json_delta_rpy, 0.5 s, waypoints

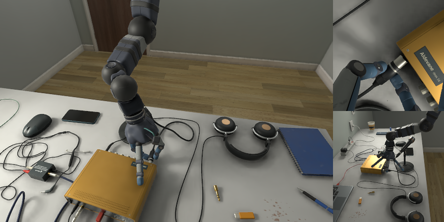R 270 -286 32, 30 6 -95, -75 -61 -27, 12, tips 0 -14 147, 114 1 130, 0 14 146, -117 0 127. Base. Camera 591 -524 570, -55 53 -65, 69 72 0

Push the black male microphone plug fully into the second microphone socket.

{"arm": {"position": {"x": -18.2, "y": -10.2, "z": -2.0}, "rotation": {"roll": -1.2, "pitch": -1.0, "yaw": -5.4}, "grip": 0.00, "thumb": {"thumb_x": 0.0, "thumb_y": 18.7, "thumb_z": -10.6}, "index": {"index_x": -0.1, "index_y": -0.1, "index_z": 0.2}, "middle": {"middle_x": 0.3, "middle_y": -25.0, "middle_z": -16.1}, "ring": {"ring_x": -0.1, "ring_y": 0.0, "ring_z": -0.1}}, "base": {"forward": 0.3, "left": 0.3, "turn_left": 0.0}}
